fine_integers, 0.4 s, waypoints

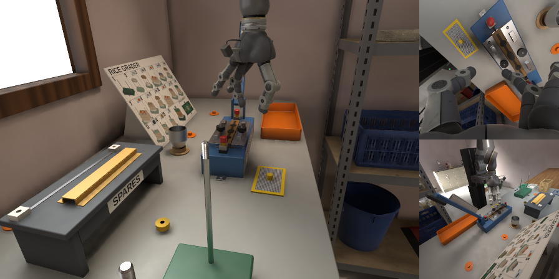R 447 -282 176, 0 0 -100, 68 -74 0, 56, tips 0 -41 176, 30 124 157, 0 38 178, -30 124 157. Base. Camera 482 397 356, 11 -91 -39, -99 -11 -4
44709,-28245,17594,29266,11390,3,5599,0,-4107,17585,3034,12389,15737,0,3822,17791,-3034,12389,15737,0,0,0

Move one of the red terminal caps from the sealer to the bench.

46183,-26820,17638,31115,4321,-2,5623,0,-4062,17580,3034,12478,15769,0,3808,17813,-3034,12478,15769,7,0,2
